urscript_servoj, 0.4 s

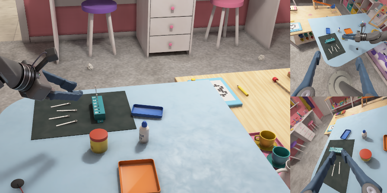R joints 73 64 -99 121 28 -41 -80, 585 -208 148, 74 36 -57, 23 -93 -30, 20. L joints 89 50 -69 139 -127 83 27, 428 46 360, 42 -53 -73, -70 -70 11, 124. Camera 440 -1063 656, 33 79 -52, 93 -37 2
servoj([1.2766, 1.1193, -1.7291, 2.1067, 0.4963, -0.7108, -1.4007]) # right
rq_move(214) # right
servoj([1.5456, 0.8677, -1.2096, 2.4313, -2.2131, 1.4480, 0.4633]) # left
rq_move(0) # left

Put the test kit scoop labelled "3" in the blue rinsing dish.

servoj([1.3456, 0.5949, -1.7304, 1.8987, 1.0568, -1.5795, -1.0087]) # right
servoj([1.5444, 0.8690, -1.2087, 2.4324, -2.2132, 1.4462, 0.4640]) # left
